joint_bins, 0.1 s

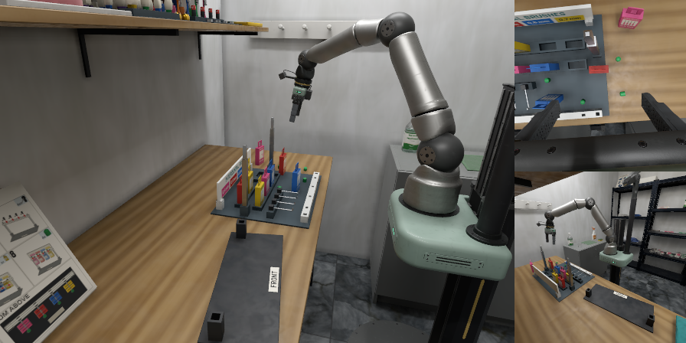R joints 47 28 11 85 2 60 -39, 509 -354 264, 17 1 -98, 0 -100 -1, 110. Torso joints 519. Base. Camera 306 994 573, 24 -89 -38, -96 -26 1

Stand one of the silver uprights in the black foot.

123 135 128 117 127 130 133 255 128 128 128 128
